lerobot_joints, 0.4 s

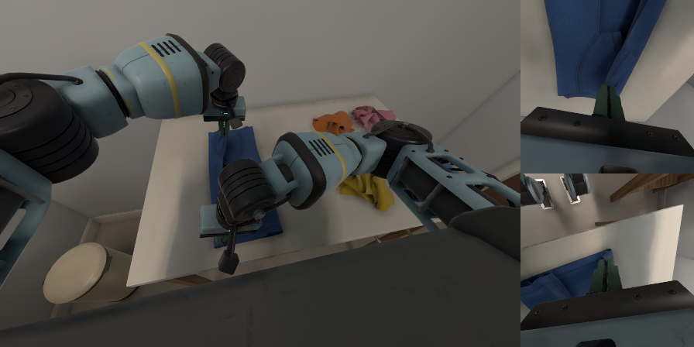R joints 101 17 -87 125 -111 78 -74, 327 52 861, 1 35 -94, 0 94 35, 4. L joints 124 -1 -102 56 87 -83 58, 638 13 909, 20 14 -97, -2 99 14, 3. Torso joints 387. Base. Head -11 54. Camera 193 -14 1280, 57 -12 -81, -20 -98 0
{"right_j1.pos": 101.1, "right_j2.pos": 17.4, "right_j3.pos": -86.7, "right_j4.pos": 124.5, "right_j5.pos": -110.8, "right_j6.pos": 78.0, "right_j7.pos": -74.1, "right_grip.pos": 4, "left_j1.pos": 123.7, "left_j2.pos": -0.8, "left_j3.pos": -102.3, "left_j4.pos": 56.0, "left_j5.pos": 87.1, "left_j6.pos": -83.4, "left_j7.pos": 57.6, "left_grip.pos": 2, "t1.pos": 387.4, "forward.pos": 0.0, "left.pos": 0.0, "turn_left.pos": 0.0, "pan.pos": -11.5, "tilt.pos": 54.3}

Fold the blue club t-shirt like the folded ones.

{"right_j1.pos": 98.5, "right_j2.pos": 22.2, "right_j3.pos": -86.7, "right_j4.pos": 127.3, "right_j5.pos": -113.4, "right_j6.pos": 73.8, "right_j7.pos": -76.3, "right_grip.pos": 1, "left_j1.pos": 121.0, "left_j2.pos": -6.8, "left_j3.pos": -103.6, "left_j4.pos": 50.4, "left_j5.pos": 84.3, "left_j6.pos": -82.1, "left_j7.pos": 58.5, "left_grip.pos": 2, "t1.pos": 387.4, "forward.pos": 0.2, "left.pos": 0.0, "turn_left.pos": 0.0, "pan.pos": -11.5, "tilt.pos": 54.3}
